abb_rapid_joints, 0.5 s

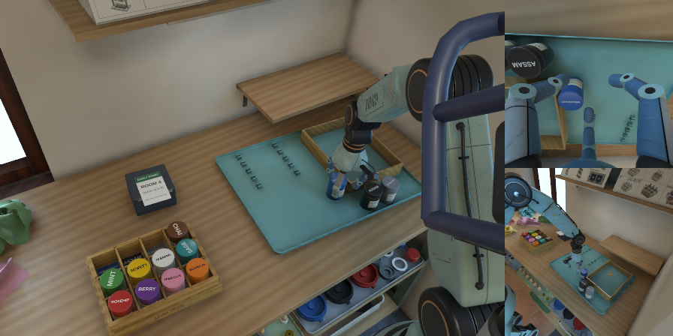R joints 32 34 103 5 39 -85, 421 -269 115, 1 0 -100, 66 75 1, 65, tips 0 -40 146, 35 20 147, -35 20 146. Torso joints 311. Base. Camera 15 490 974, 50 -50 -71, -66 -75 5
MoveAbsJ [32.3,34.0,102.7,4.8,39.1,-84.8], vmax, fine, tool0;
g_MoveTo 65.0;
Set_thumb [0.0,-40.3,146.1];
Set_index [35.2,20.4,146.6];
Set_middle [-35.2,20.3,146.5];
Set_torso [311.3];
Set_base [0.0,0.0,0.0];

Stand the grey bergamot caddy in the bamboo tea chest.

MoveAbsJ [45.1,38.3,95.2,5.4,42.8,-100.9], vmax, fine, tool0;
g_MoveTo 65.4;
Set_thumb [0.0,-40.4,146.1];
Set_index [35.1,20.3,146.6];
Set_middle [-36.0,20.5,146.5];
